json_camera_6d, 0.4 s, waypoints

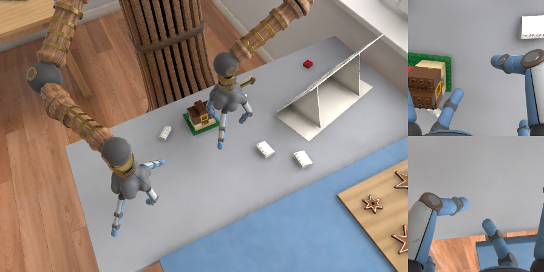R -215 209 1206, 10 59 80, 88 32 -34, 41, tips 0 -31 179, 144 0 159, 0 30 178, -146 0 158. L 98 -69 1378, 10 58 81, 96 15 -22, 76, tips 0 48 179, 146 0 157, 0 -48 179, -146 0 158. Base. Camera 1197, -9 -58 -81
{"right": {"position": [-0.215, 0.209, 1.206], "rotation": [0.458, -0.744, 0.486, 0.883, 0.321, -0.342], "gripper": 0.041, "thumb": [0.000, -0.031, 0.179], "index": [0.144, 0.000, 0.159], "middle": [0.000, 0.030, 0.178], "ring": [-0.146, 0.000, 0.158]}, "left": {"position": [0.098, -0.069, 1.378], "rotation": [0.252, -0.800, 0.544, 0.963, 0.151, -0.225], "gripper": 0.076, "thumb": [0.000, 0.048, 0.179], "index": [0.146, 0.000, 0.157], "middle": [0.000, -0.048, 0.179], "ring": [-0.146, 0.000, 0.158]}, "base": [0.000, 0.000, 0.000]}

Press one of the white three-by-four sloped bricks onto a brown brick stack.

{"right": {"position": [-0.216, 0.209, 1.206], "rotation": [0.458, -0.744, 0.486, 0.883, 0.321, -0.341], "gripper": 0.041, "thumb": [0.000, -0.031, 0.179], "index": [0.147, 0.000, 0.157], "middle": [0.000, 0.029, 0.178], "ring": [-0.146, 0.000, 0.158]}, "left": {"position": [0.179, -0.010, 1.371], "rotation": [0.647, -0.654, 0.393, 0.756, 0.483, -0.442], "gripper": 0.077, "thumb": [0.000, 0.048, 0.179], "index": [0.146, 0.000, 0.157], "middle": [0.000, -0.048, 0.179], "ring": [-0.146, 0.000, 0.157]}, "base": [0.000, 0.000, 0.000]}
